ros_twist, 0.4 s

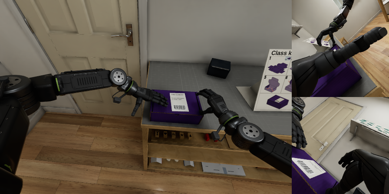R 525 -188 117, 68 37 -64, 59 25 77, 64, tips 15 -5 102, 18 72 105, 3 72 105, -10 72 102, -23 73 92. L 504 34 71, 0 -21 -98, 1 98 -21, 81, tips 103 -2 27, 23 -121 81, 2 -125 90, -15 -122 82, -33 -104 70. Base. Head 6 46. Camera 135 8 529, 69 7 -72, 11 -99 0

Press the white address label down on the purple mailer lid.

right_twist: {linear: {x: -0.054, y: -0.153, z: 0.090}, angular: {x: 0.00, y: 0.00, z: 0.00}}
right_gripper: {position: 0.056}
right_thumb: {thumb_x: -0.002, thumb_y: 0.039, thumb_z: 0.009}
right_index: {index_x: 0.000, index_y: 0.000, index_z: 0.000}
right_middle: {middle_x: 0.000, middle_y: 0.000, middle_z: 0.000}
right_ring: {ring_x: 0.000, ring_y: 0.000, ring_z: 0.000}
right_little: {little_x: 0.000, little_y: 0.000, little_z: 0.000}
left_twist: {linear: {x: 0.000, y: 0.170, z: 0.087}, angular: {x: 0.00, y: 0.00, z: 0.00}}
left_gripper: {position: 0.081}
left_thumb: {thumb_x: 0.000, thumb_y: 0.000, thumb_z: 0.000}
left_index: {index_x: 0.000, index_y: 0.000, index_z: 0.000}
left_middle: {middle_x: 0.005, middle_y: -0.005, middle_z: -0.006}
left_ring: {ring_x: 0.000, ring_y: 0.000, ring_z: 0.000}
left_little: {little_x: 0.000, little_y: 0.000, little_z: 0.000}
cmd_vel: {linear: {x: 0.000, y: 0.000}, angular: {z: 0.000}}
head: {pan: 0.00, tilt: 0.00}
